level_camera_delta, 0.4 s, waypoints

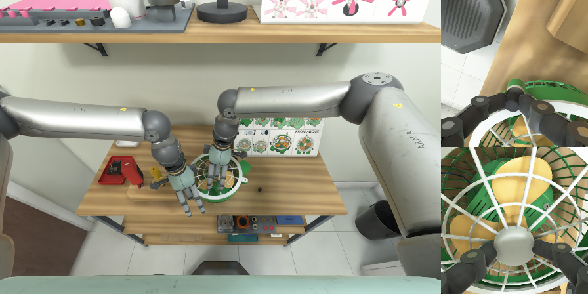R -20 575 363, -16 99 -4, -1 -4 -100, 32, tips 0 -26 144, 23 78 145, 0 24 145, -23 78 145. L -111 581 275, 13 99 -4, -35 8 93, 8, tips 0 12 143, 23 -78 144, 0 -13 146, -23 -88 140. Base. Head 0 50. Camera 696, 0 77 64, 100 0 0

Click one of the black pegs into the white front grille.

R501513499500500499485t500531486i500500500m500453474r500501499 L501501501500500500504t500502500i500500500m500499500r500499500 B500500500
